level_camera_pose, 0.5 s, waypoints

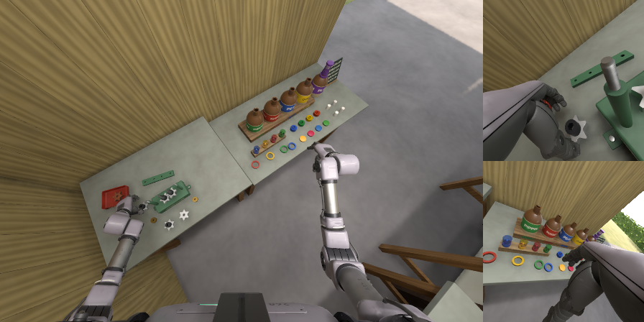R 350 735 299, 0 100 0, 0 0 100, 96, tips 15 -12 123, 26 105 124, 5 106 125, -16 106 122, -40 102 103. L -556 900 91, 0 100 0, 57 0 -82, 69, tips 15 -5 124, 24 -88 125, 5 -89 125, -15 -89 122, -37 -89 109. Base. Camera 954, 0 93 36, 100 0 0
R588684325500600500500500600096t500500500i500500500m500500500r500500500l500500500 L361725273500600500557500418069t500500500i500500500m500500500r500500500l500500500 B500500500

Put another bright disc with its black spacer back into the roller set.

L361732273500600500557500418049t500487500i499510500m500510500r501511500l502511500
